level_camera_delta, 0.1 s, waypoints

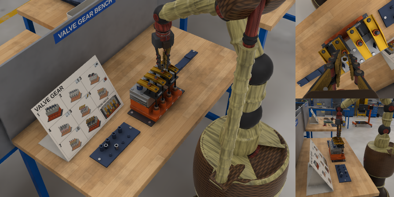R 43 1203 1376, -1 100 0, -93 0 -37, 16. Base. Camera 1451, -2 72 69, 100 2 0

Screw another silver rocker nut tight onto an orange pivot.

R500505500500501499492 B501499500
